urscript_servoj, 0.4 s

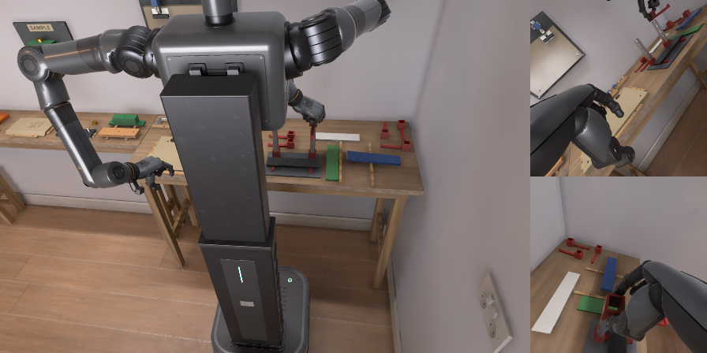R joints 77 49 -109 113 -119 91 21, 383 -210 1001, 34 -4 -94, -26 -96 -6, 13, tips 17 25 123, 25 64 125, 6 45 63, -14 43 56. L joints 14 89 -123 110 -99 -69 149, 103 304 943, 30 -7 -95, -86 41 -30, 32, tips 17 -13 123, 26 -79 125, 6 -44 75, -13 -40 67. Torso joints 871. Base. Camera -735 -212 1772, 72 13 -68, 11 -99 -7
servoj([1.3421, 0.8575, -1.9095, 1.9652, -2.0827, 1.5900, 0.3688]) # right
rq_move(220) # right
set_thumb([0.017, 0.025, 0.123]) # right
set_index([0.025, 0.064, 0.125]) # right
set_middle([0.006, 0.045, 0.063]) # right
set_ring([-0.014, 0.043, 0.056]) # right
servoj([0.2360, 1.5605, -2.1397, 1.9126, -1.7238, -1.2107, 2.6047]) # left
rq_move(171) # left
set_thumb([0.017, -0.013, 0.123]) # left
set_index([0.026, -0.079, 0.125]) # left
set_middle([0.006, -0.044, 0.075]) # left
set_ring([-0.013, -0.040, 0.067]) # left
set_torso([0.871])
set_base([0.000, 0.000, 0.0000])

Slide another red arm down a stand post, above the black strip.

servoj([1.3148, 0.8262, -1.9186, 1.9133, -2.1010, 1.5703, 0.3548]) # right
rq_move(254) # right
set_thumb([0.022, 0.047, 0.116]) # right
set_index([0.023, 0.042, 0.116]) # right
set_middle([0.006, 0.045, 0.064]) # right
set_ring([-0.013, 0.043, 0.056]) # right
set_thumb([0.017, -0.013, 0.124]) # left
set_index([0.027, -0.080, 0.125]) # left
set_ring([-0.013, -0.040, 0.066]) # left
set_base([0.000, 0.000, 0.0002])
